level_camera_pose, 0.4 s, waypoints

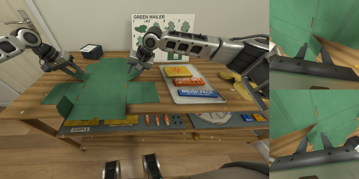R -4 292 413, -33 90 27, -94 -34 -2, 45. L -315 292 407, 31 91 28, -94 33 -2, 45. Base. Head -8 46. Camera 1143, 0 72 69, 100 0 0
R499573353467590527406466498045 L421573352531591528406533498045 B500500500 E500500

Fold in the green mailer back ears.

R486568353454584527412452499037 L434568352546584528413548498038
